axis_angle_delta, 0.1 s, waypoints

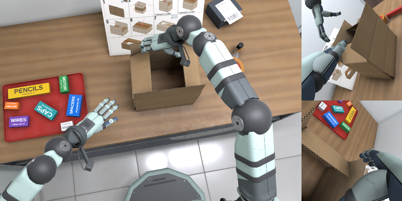R 619 -62 327, 0 -21 -98, 34 92 -19, 81, tips 18 -26 94, 18 110 90, 4 113 91, -11 113 87. L 414 183 306, 10 -12 -99, -69 71 -16, 25, tips 47 -87 63, 22 -121 81, 4 -128 86, -15 -122 81. Base. Camera 231 59 1222, 25 -5 -97, -18 -98 1

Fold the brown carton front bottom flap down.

right position: 0.0 0.0 0.0; rotation: -0.62 0.45 -0.64 0.2; thumb: -0.5 -0.5 -0.5; index: 0.0 0.0 0.0; middle: 0.0 -0.2 0.0; ring: 0.0 -0.2 0.1
left position: 0.0 0.0 0.0; rotation: -0.73 0.23 0.64 0.3; gripper: 2.4; thumb: 0.0 0.0 0.0; index: 0.1 0.1 0.1; middle: 0.0 0.0 0.0; ring: 0.0 0.0 0.0
base: 0.0 0.0 0.0
